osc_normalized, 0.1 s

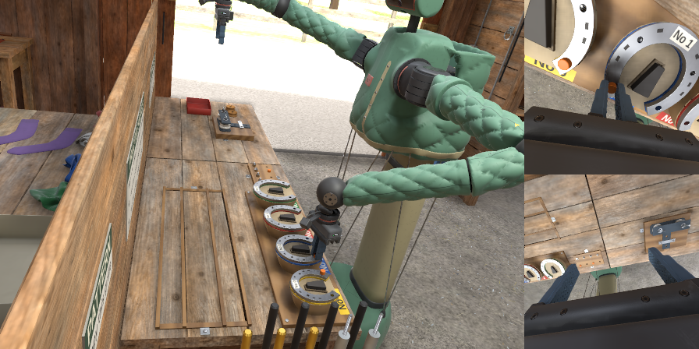R 756 -268 1370, 0 0 -100, 0 -100 0, 110. L 512 603 933, 0 0 -100, 24 -97 0, 13. Base. Camera 977 1530 1664, -24 -86 -44, -97 19 15

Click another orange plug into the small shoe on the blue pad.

[0.000, 0.000, 0.000, 0.000, 0.000, 0.000, -1.00, 0.001, -0.001, -0.014, 0.000, 0.000, 0.000, 0.99, 0.000, 0.000, 0.000]
